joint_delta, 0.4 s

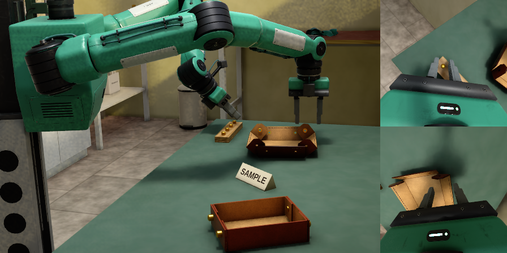R joints 104 4 -123 54 -58 74 141, 745 -34 75, -1 0 -100, 99 -17 -1, 50. L joints 111 29 -129 128 -131 80 128, 547 167 49, 63 23 -74, 34 -94 0, 25. Torso joints 570. Base. Camera 419 -1655 503, -1 97 -26, 100 0 -4

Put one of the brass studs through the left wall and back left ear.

L478494494494479503512500 B500500500
